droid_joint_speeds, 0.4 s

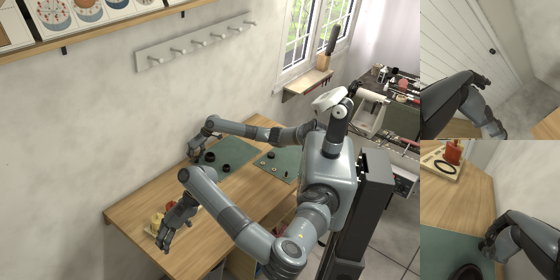R joints 28 42 -9 67 68 -66 -44, 643 -408 926, 0 0 -100, 79 61 0, 18, tips 16 29 123, 25 63 125, 6 63 124, -14 43 56. L joints 76 96 -59 113 -108 97 -92, 507 339 1230, 0 -1 -100, -56 -83 1, 96, tips 17 13 122, 29 -106 123, 6 -107 125, -18 -107 121. Torso joints 773. Camera 236 1042 2169, 18 -78 -60, -97 -24 2

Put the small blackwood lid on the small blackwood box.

[0.00, -0.01, -0.01, -0.02, 0.00, 0.02, -0.02, 0.96, -0.001, -0.007, 0.002, 0.001, 0.004, 0.001, 0.000, 0.005, 0.002, 0.000, 0.000, 0.000, 0.00, -0.01, 0.00, 0.00, 0.00, 0.00, 0.00, 0.00, 0.000, 0.000, 0.000, 0.000, 0.000, 0.000, 0.000, 0.000, 0.000, 0.000, 0.000, 0.000, 0.000]
